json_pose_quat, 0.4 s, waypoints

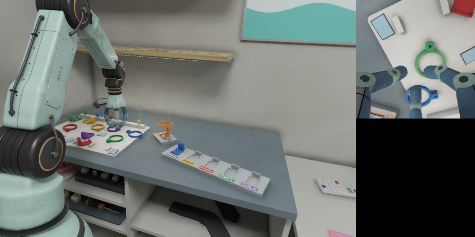R 433 71 91, -2 -1 -100, 79 61 -2, 28, tips 0 -22 146, 19 11 147, -19 11 146. Base. Camera -365 -470 487, 89 28 -35, 31 -95 4
{"arm": {"position": [0.433, 0.071, 0.091], "rotation": [0.005, -0.444, -0.896, 0.009], "gripper": 0.028, "thumb": [0.000, -0.022, 0.146], "index": [0.019, 0.011, 0.147], "middle": [-0.019, 0.011, 0.146]}, "base": [0.000, 0.000, 0.000]}

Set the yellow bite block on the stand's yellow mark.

{"arm": {"position": [0.483, 0.214, 0.093], "rotation": [-0.001, -0.583, -0.812, 0.005]}}
